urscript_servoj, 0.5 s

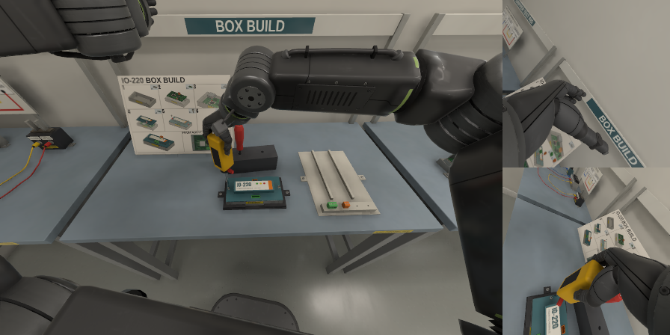R joints 112 11 -93 100 92 -55 34, 431 144 222, 0 0 -100, 49 87 0, 35, tips 12 17 104, 19 64 105, 3 65 105, -11 64 102, -23 59 91. L joints 156 56 -127 124 -139 72 0, 543 246 483, 93 -37 -1, -37 -93 4, 81, tips 13 10 103, 18 -89 104, 3 -89 105, -11 -90 102, -24 -88 86. Torso joints 678. Base. Camera 131 15 497, 66 11 -74, 17 -99 0
servoj([1.9509, 0.1862, -1.6212, 1.7403, 1.5988, -0.9669, 0.5890]) # right
rq_move(144) # right
set_thumb([0.012, 0.017, 0.104]) # right
set_index([0.019, 0.064, 0.105]) # right
set_middle([0.003, 0.065, 0.105]) # right
set_ring([-0.011, 0.064, 0.102]) # right
set_little([-0.023, 0.059, 0.091]) # right
servoj([2.7307, 0.9740, -2.2191, 2.1713, -2.4281, 1.2552, 0.0061]) # left
rq_move(0) # left
set_thumb([0.013, 0.010, 0.103]) # left
set_index([0.018, -0.089, 0.104]) # left
set_middle([0.003, -0.089, 0.105]) # left
set_ring([-0.011, -0.090, 0.102]) # left
set_little([-0.024, -0.088, 0.086]) # left
set_torso([0.678])
set_base([0.000, 0.000, 0.0000])

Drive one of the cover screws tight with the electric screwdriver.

servoj([1.9427, 0.1847, -1.6290, 1.7420, 1.5901, -0.9612, 0.5920]) # right
rq_move(191) # right
set_thumb([0.019, 0.068, 0.071]) # right
set_index([0.017, 0.030, 0.091]) # right
set_middle([0.004, 0.046, 0.099]) # right
set_ring([-0.009, 0.055, 0.100]) # right
servoj([2.7289, 0.9728, -2.2195, 2.1674, -2.4282, 1.2525, 0.0053]) # left
set_base([0.000, 0.000, -0.0004])
